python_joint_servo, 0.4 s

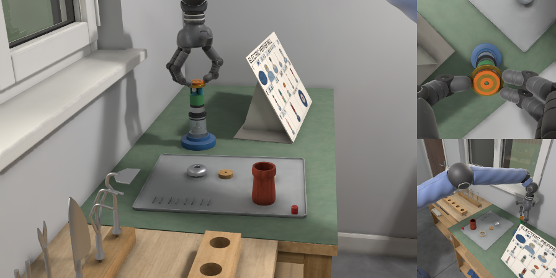R joints -6 122 -39 57 -68 51 58, 348 -1130 199, 1 1 -100, 100 -1 1, 45, tips 0 -35 159, 15 32 160, -15 33 161. Torso joints 504. Base. Camera 1051 274 647, -43 -82 -37, -88 48 -3
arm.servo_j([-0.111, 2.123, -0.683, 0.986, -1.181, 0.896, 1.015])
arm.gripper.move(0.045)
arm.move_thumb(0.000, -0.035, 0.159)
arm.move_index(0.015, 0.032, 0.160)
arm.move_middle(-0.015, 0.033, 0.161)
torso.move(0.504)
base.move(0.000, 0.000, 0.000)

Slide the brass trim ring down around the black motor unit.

arm.servo_j([-0.080, 2.092, -0.683, 1.011, -1.168, 0.843, 1.037])
arm.gripper.move(0.031)
arm.move_thumb(0.000, -0.031, 0.158)
arm.move_index(0.015, 0.029, 0.159)
arm.move_middle(-0.015, 0.029, 0.159)
